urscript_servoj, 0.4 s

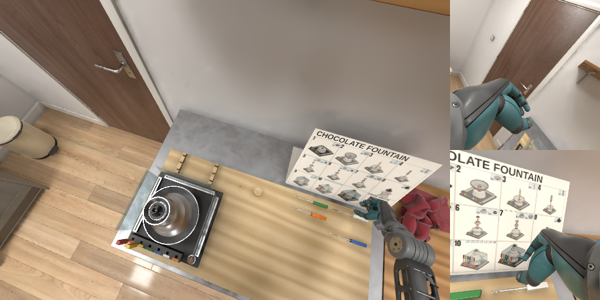R joints -45 19 33 111 36 -38 30, 284 -526 98, 22 24 -94, 71 -70 -1, 14, tips 15 26 125, 15 67 126, 6 44 74, -10 40 66. L joints -50 4 87 127 124 -80 16, 158 491 467, 53 -77 -34, -82 -57 0, 14, tips 15 -32 124, 21 -61 125, 4 -61 125, -13 -61 122. Torso joints 530. Base. Head 0 68. Camera 217 0 869, 37 0 -93, 0 -100 0
servoj([-0.7825, 0.3336, 0.5679, 1.9419, 0.6313, -0.6690, 0.5229]) # right
rq_move(217) # right
set_thumb([0.015, 0.026, 0.125]) # right
set_index([0.015, 0.067, 0.126]) # right
set_middle([0.006, 0.044, 0.074]) # right
set_ring([-0.010, 0.040, 0.066]) # right
servoj([-0.8680, 0.0729, 1.5255, 2.2237, 2.1651, -1.3980, 0.2812]) # left
rq_move(218) # left
set_thumb([0.015, -0.032, 0.124]) # left
set_index([0.021, -0.061, 0.125]) # left
set_middle([0.004, -0.061, 0.125]) # left
set_ring([-0.013, -0.061, 0.122]) # left
set_torso([0.530])
set_base([0.000, 0.000, 0.0000])
set_head([-0.0001, 1.1900])

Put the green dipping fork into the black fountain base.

servoj([-0.9146, 0.6090, 0.3983, 1.8140, 1.3078, -0.3540, 0.1210]) # right
set_index([0.015, 0.066, 0.125]) # right
set_ring([-0.010, 0.040, 0.065]) # right
servoj([-0.8679, 0.0721, 1.5255, 2.2246, 2.1650, -1.3974, 0.2817]) # left
rq_move(217) # left
set_base([0.000, 0.000, 0.0002])
